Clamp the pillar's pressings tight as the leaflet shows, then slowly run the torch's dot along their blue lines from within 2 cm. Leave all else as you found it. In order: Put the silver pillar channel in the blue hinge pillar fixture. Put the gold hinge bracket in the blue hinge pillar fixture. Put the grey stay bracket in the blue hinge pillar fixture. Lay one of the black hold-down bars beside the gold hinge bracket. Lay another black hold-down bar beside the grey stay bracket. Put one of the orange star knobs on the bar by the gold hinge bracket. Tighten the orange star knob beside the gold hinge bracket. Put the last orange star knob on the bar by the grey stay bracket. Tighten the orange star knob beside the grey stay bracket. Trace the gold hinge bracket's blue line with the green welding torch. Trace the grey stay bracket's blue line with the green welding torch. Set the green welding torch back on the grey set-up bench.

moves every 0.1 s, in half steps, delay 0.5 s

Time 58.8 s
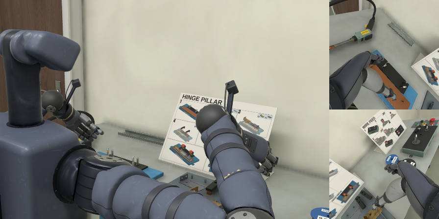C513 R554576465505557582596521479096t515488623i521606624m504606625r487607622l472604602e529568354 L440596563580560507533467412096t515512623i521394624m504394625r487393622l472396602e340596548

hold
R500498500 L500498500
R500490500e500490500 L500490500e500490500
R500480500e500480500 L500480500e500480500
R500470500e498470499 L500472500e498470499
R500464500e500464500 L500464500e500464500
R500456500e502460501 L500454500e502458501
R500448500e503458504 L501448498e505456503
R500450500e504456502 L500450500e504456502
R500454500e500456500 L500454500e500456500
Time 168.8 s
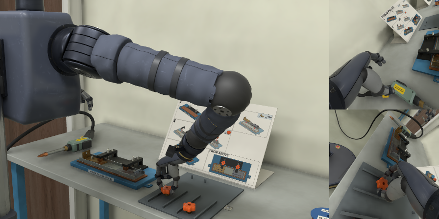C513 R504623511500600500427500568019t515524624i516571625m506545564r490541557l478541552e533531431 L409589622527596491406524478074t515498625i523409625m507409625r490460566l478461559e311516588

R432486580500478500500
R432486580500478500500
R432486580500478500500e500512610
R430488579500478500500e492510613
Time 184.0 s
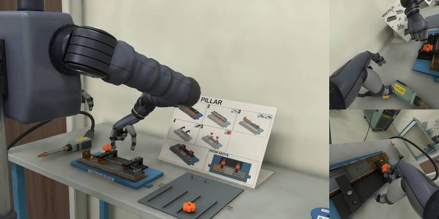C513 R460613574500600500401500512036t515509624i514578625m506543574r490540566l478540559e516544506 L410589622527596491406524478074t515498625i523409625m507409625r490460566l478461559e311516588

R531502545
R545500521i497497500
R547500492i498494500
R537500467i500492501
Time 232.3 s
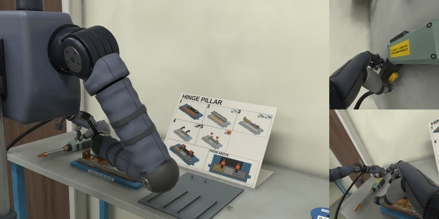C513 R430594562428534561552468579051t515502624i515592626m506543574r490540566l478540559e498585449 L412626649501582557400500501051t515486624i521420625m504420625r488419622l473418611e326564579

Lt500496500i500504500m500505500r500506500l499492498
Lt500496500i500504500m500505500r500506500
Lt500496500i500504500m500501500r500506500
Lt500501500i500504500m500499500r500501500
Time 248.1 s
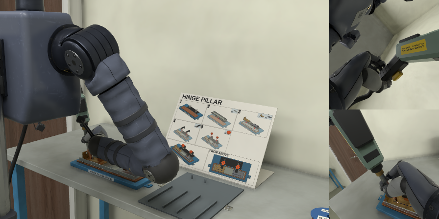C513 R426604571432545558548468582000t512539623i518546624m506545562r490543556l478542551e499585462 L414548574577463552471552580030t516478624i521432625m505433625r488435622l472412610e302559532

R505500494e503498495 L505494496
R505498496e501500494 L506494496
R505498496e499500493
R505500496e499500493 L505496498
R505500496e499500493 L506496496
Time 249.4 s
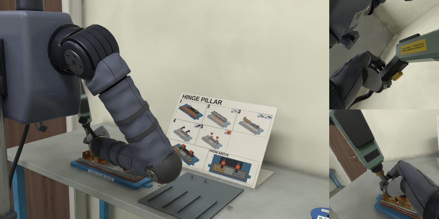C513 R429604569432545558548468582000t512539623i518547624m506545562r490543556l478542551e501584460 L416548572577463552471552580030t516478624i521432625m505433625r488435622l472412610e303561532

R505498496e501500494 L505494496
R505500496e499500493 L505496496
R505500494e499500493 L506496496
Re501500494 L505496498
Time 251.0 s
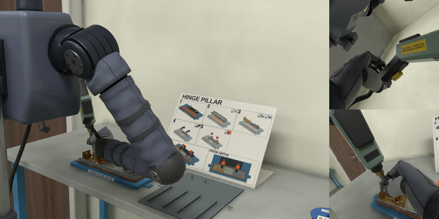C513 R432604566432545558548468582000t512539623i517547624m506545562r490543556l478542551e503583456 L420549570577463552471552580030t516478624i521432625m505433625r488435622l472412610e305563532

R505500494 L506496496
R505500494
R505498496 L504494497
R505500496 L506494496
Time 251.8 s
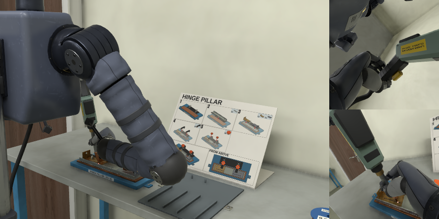C513 R434604565432545558548468582000t512539623i517547624m506545562r490543556l478542551e503582454 L422549568577463552471552580030t515478624i521432625m505433625r488434622l472412610e306565532

R505498496e499500493 L505494496
R504500493e499500493 L506494496
R504500493e500500491 L506494496
R505496494e502498492 L507492495
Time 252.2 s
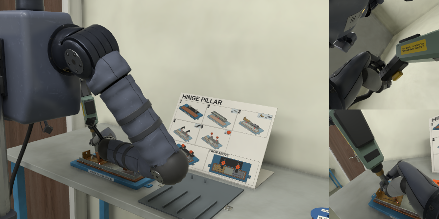C513 R435604564432545558548468582000t512539623i517547624m506545562r490543556l478542551e504581453 L423549568577463552470552580030t515478624i521432625m505433625r488434622l472412610e306565532

R509494491e505496489 L510490494
R515492488e508492484 L517488489
R523490482e510488476 L523486482
R528492476e512486468 L529486479
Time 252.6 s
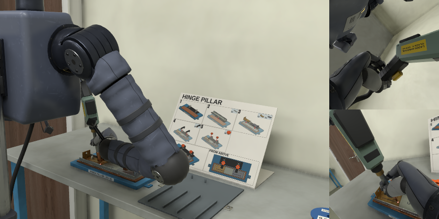C513 R436604563432545558548468582000t512539623i517547624m506545562r490543556l478542551e504581452 L424549567577463552471552580030t515478624i521432625m505433625r488434622l472412610e307566532

R532496472e510486463 L533490474
R535498471e506486458 L537494472
R536500473e499490454 L536496473
R533504474 L535500475
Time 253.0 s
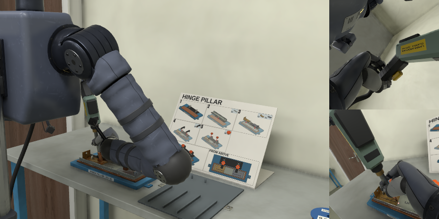C513 R439603562432545558548468582000t512539623i517547624m506545562r490543556l478542551e507579449 L426547565577463552470552580030t515478624i521432625m505433625r488434622l472412610e308568532

R530508477e473506448 L530502477
R523508481e464512452 L523504481
R516508486e465512462 L518504487
R509506491e471512474 L511500492
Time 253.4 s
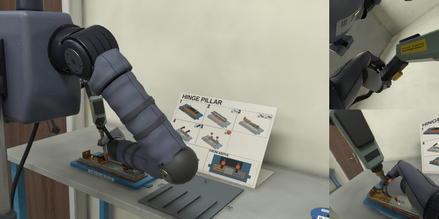C513 R446602556432545558548468582000t512539623i517547624m506545562r490543556l478542551e509576441 L434546560576463553470552580030t515478624i521432625m505433625r488434622l472412610e314573531

R505504496e477510484 L506498496t492470489m500507497r500503499
Re485506490
Re491504495
Re493504496
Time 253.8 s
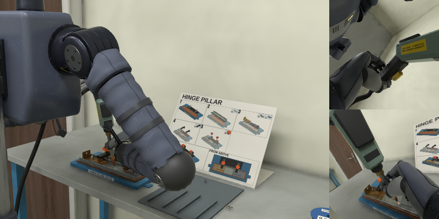C513 R452603551432545558548468582000t512539623i517547624m506545562r490543556l478542551e504576432 L439548555576463552470552580030t515478624i521432625m505433625r488434622l472412610e318577530

Re493504496
Re493504496
Re493504496
Re493504496
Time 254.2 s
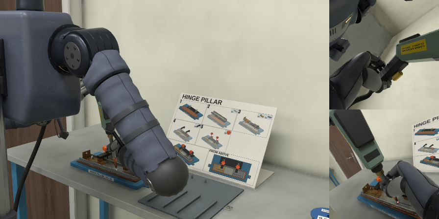C513 R453604551432545558548468582000t512539623i517547624m506545562r490543556l478542551e502577430 L441549554577463552470552580030t515478624i521432625m505433624r488435622l472412610e319578530

Re493504496
Re493504496
Re493504496
Re493504496
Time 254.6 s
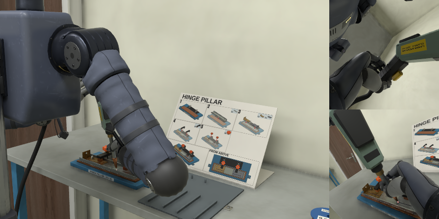C513 R453604551432545558548468582000t512539623i517547624m506545562r490543556l478542551e502577430 L441549554577463552470552580030t515478624i521432625m505433624r488435622l472412610e318578530

Re493502496
Re493502496
Re493504496
Re493506496
R501498498
L503494499
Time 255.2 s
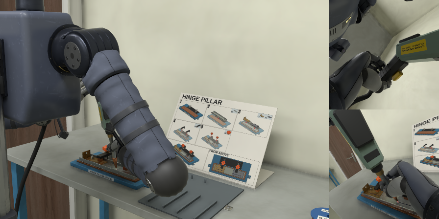C513 R453604551432545558548468582000t512539623i517547624m506545562r490543556l478542551e502577430 L441549554577463552470552580030t515478624i521432625m505433624r488435622l472412610e318578530

R502498496 L504494497
R502498496 L504494497
R505498496 L504494497
L505494498
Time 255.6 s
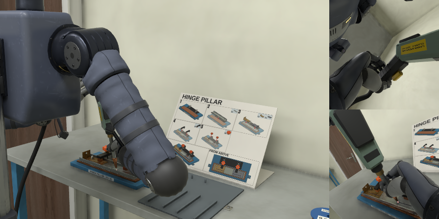C513 R453604551432545558548468582000t512539623i517547624m506545562r490543556l478542551e502577430 L441549554577463552470552580030t515478624i521432625m505433624r488435622l472412610e318578530

R504500497 L506496496
R504500497 L506496496m500506499r500502500
R505500496
L505494498
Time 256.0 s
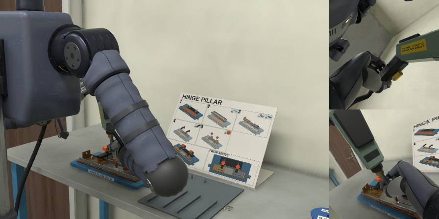C513 R453604550432545558548468582000t512539623i517547624m506545562r490543556l478542551e502577429 L441548554577463552470552580030t515478624i521432625m504433624r488435622l472412610e319578530

R502500496 L505494498
R504498497 L505494498
R505498496 L504494497
R504500497 L505494496
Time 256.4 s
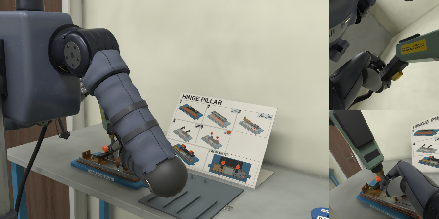C513 R454604549432545558548468582000t512539623i517547624m506545562r490543556l478542551e501577428 L442549553577463552470552580030t515478624i521432625m504433625r488434622l472412610e320579530

R504500497 L505494496
R504500497 L505494498
R505500496 L505496498
L504496497
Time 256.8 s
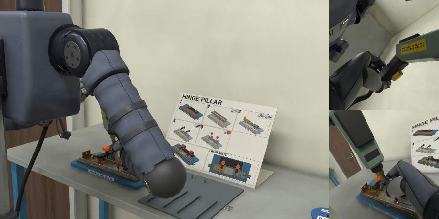C513 R455604549432545558548468582000t512539623i517547624m506545562r490543556l478542551e501577427 L443549553577463552470552580030t515478624i521432625m504433625r488434622l472412610e321580530

R502498496 L504494497
R502498496 L506494496
R504500497
R504500497 L505496498t493470490m500506498r500504499
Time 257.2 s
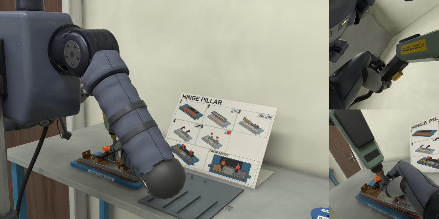C513 R456604548432545558548468582000t512540623i517547624m506545562r490543556l478542551e500577426 L444548552577463552470552580030t515478624i521432625m504433625r488434622l472412610e322580530

R504500497 L505496498
R505500496 L504494497
L505494496
R502498496 L505494496
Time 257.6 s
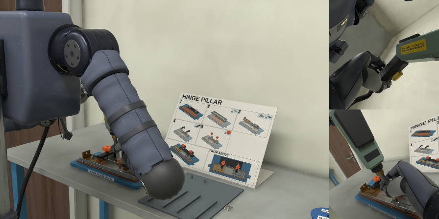C513 R457604547432545558548468582000t512539623i517547624m506545562r490543556l478542551e499577425 L445548551577463552470552580030t515478624i521432625m504433625r488434622l472412610e322581529

R504500497 L505494498
R504500497 L505496498
R504500497 L505496498
R504498497 L504494497
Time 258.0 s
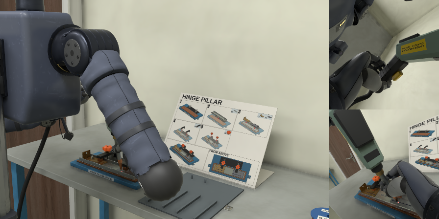C513 R458604547432545558548468582000t512540623i517547624m506545562r490543556l478542551e498577423 L446549551577463552470552580030t515478624i521432625m504433625r488435622l472412610e323581529

R504498497 L504494497
R503500495 L506494496
R503500495 L506496496
R504500497 L504496497
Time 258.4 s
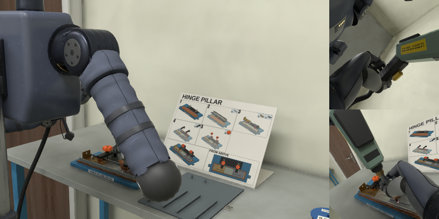C513 R459604546432545558548468582000t512540623i517547624m506545562r490543556l478542551e497577422 L447549550577463552470552580030t515478624i521432625m504433625r488435622l472412610e324582529

R504500497 L504494497
R504500497 L505494498
R504498497 L505494498
R504500497 L505494498
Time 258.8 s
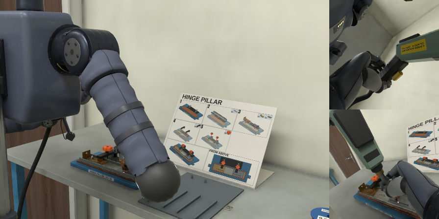C513 R460604545432545558548468582000t512540623i517547624m506545562r490543556l478542551e497577421 L448549549577463552470552580030t515478624i521432625m504433625r488435622l472412610e325583529

R504500497 L505494498
R502500496 L504496497
R502500496 L504496497
R504498497 L505494496
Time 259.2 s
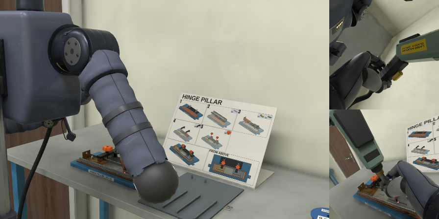C513 R461604545432545558548468582000t512540623i517547624m506545562r490543556l478542551e496576421 L449549549577463552470552580030t515478624i521432625m504433625r488435622l472412610e326583529

R504498497 L506494496
R504500497 L505494498
R504500497 L505496498
R504500497 L504496497
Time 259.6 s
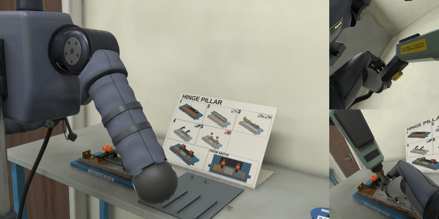C513 R462604544432545558548468582000t512540623i517547624m506545562r490543556l478542551e495576420 L449549548577463552470552580030t515478624i521432625m504433625r488435622l472412610e327584528

R505500496 L504494497
L504494497
R502500496 L505494498
R504500497 L505494498
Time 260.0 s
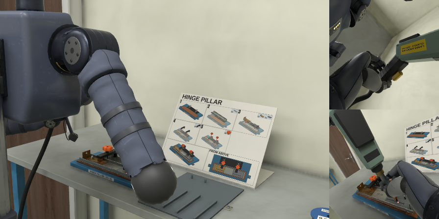C513 R463604544432545558548468582000t512540623i517547624m506545562r490543556l478542551e495576419 L450549547577463552470552580030t515478624i521432625m504433625r488435622l472412610e328584528

R504500497 L506494496
R505500496
R505500496 L504496497
R504500497 L504496497
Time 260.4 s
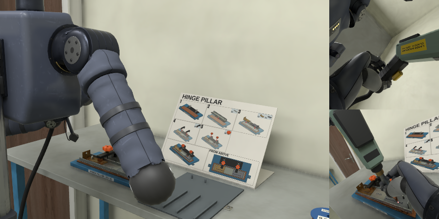C513 R463604543432545558548468582000t512540623i517547624m506545562r490543556l478542551e494576418 L451549547577463552470552580030t515478624i521432625m504433625r488435622l472412610e328585528

R504500497 L505494498
R504500497 L505494498
R504500497 L505496498
R505500496 L504496497
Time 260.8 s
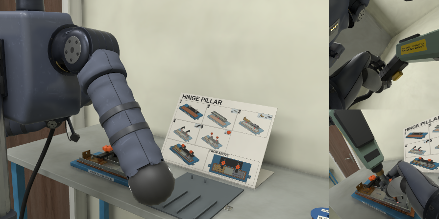C513 R465604542432545558548468582000t512540623i517547624m506545562r490543556l478542551e494576417 L452549546577463552470552580030t515478624i521432625m504433625r488435622l472412610e329585528

L505494496
R502500496 L505494496
R505500496i505472484 L505496498
R505500496 L505496498
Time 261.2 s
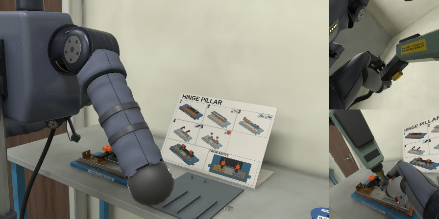C513 R465604542432545558548468582000t512540623i517547624m506545562r490543556l478542551e493576417 L453549545577463552470552580030t515478624i521432625m504433625r488435622l472412610e330586528

R504500497 L505494498
R501498498
R501496498 L502492501
R498490499 L500486500
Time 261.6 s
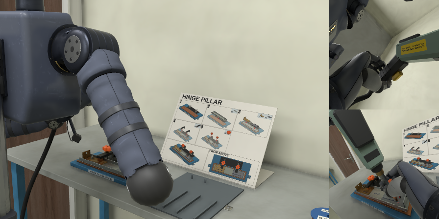C513 R466604541432545558548468582000t512540623i517547624m506545562r490543556l478542551e493576416 L454549545577463552470552580030t515478624i521432625m504433625r488435622l472412610e331586527

R497484501i505471483 L499480502
R495480502504500500500 L496474503
R490476506505500503500 L496470503
R487476509504500505500 L496468503
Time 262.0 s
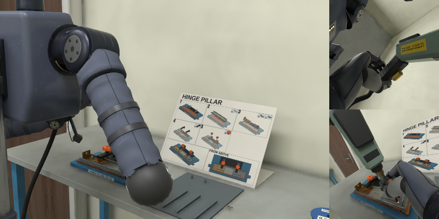C513 R467604541432545558548468582000t512540623i518548625m506545562r490543556l478542551e493575416 L455548544577463552470552580030t515478624i521432625m504433625r488435622l472412610e332587527

R485474512506500505500 L496466503
R482478513508500506500 L498470504
R483482511508500506500 L499474502
R484486510506500505500 L497478501
